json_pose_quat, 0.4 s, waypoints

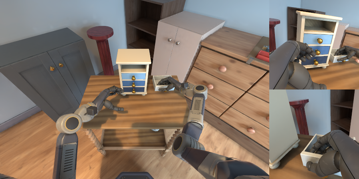R 639 -167 784, 11 76 -64, 96 9 27, 18, tips 15 31 125, 21 64 125, 4 64 125, -12 64 122, -28 68 110. L 453 64 894, 26 -76 -59, -94 -6 -34, 73, tips 15 -3 124, 21 -90 125, 4 -91 126, -13 -91 122, -27 -91 109. Base. Head 0 48. Camera 112 0 1348, 67 0 -74, 0 -100 0
{"right": {"position": [0.639, -0.167, 0.784], "rotation": [0.213, -0.570, -0.705, -0.363], "gripper": 0.018, "thumb": [0.015, 0.031, 0.125], "index": [0.021, 0.064, 0.125], "middle": [0.004, 0.064, 0.125], "ring": [-0.012, 0.064, 0.122], "little": [-0.028, 0.068, 0.110]}, "left": {"position": [0.453, 0.064, 0.894], "rotation": [0.179, 0.597, -0.663, 0.415], "gripper": 0.073, "thumb": [0.015, -0.003, 0.124], "index": [0.021, -0.090, 0.125], "middle": [0.004, -0.091, 0.126], "ring": [-0.013, -0.091, 0.122], "little": [-0.027, -0.091, 0.109]}, "base": [0.000, 0.000, 0.000], "head": [-0.001, 0.838]}

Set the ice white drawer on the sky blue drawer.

{"right": {"position": [0.639, -0.167, 0.783], "rotation": [0.212, -0.571, -0.705, -0.363], "gripper": 0.007, "thumb": [0.015, 0.035, 0.125], "index": [0.021, 0.058, 0.125], "middle": [0.004, 0.056, 0.125], "ring": [-0.012, 0.056, 0.122], "little": [-0.028, 0.059, 0.110]}, "left": {"position": [0.410, 0.144, 0.884], "rotation": [0.210, 0.583, -0.677, 0.397], "thumb": [0.015, -0.002, 0.124], "index": [0.021, -0.091, 0.125], "ring": [-0.013, -0.092, 0.122], "little": [-0.027, -0.093, 0.108]}, "head": [0.002, 0.838]}
